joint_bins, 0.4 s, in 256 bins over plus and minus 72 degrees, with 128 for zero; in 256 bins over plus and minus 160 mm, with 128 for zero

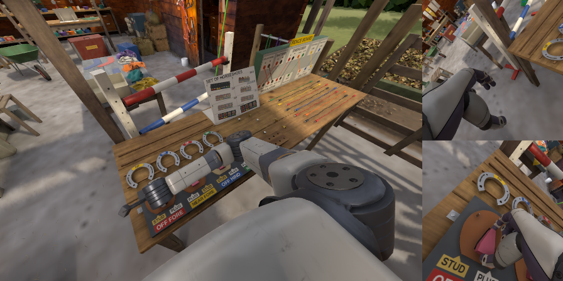R joints 53 20 -91 112 22 -91 92, 419 15 906, -11 2 -99, 99 0 -11, 37, tips 15 11 125, 15 81 126, 7 45 63, -10 43 56, -22 42 51. L joints 69 81 -62 106 87 -61 4, 530 399 1147, 0 0 -100, -94 34 0, 67, tips 15 -6 124, 24 -87 126, 6 -88 125, -10 -41 66, -22 -39 60. Torso joints 814. Base. Camera 115 -44 1523, 55 -37 -75, -55 -83 0

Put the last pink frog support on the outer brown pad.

127 128 126 128 122 128 129 56 128 128 128 128 128 128 128 128 128 128 128 128 128 128 128 128 128 128 128 128 128 128 177 128 128 128 128 128 128 128 128 128 128 128 128 128 128 128 128 128 128 128
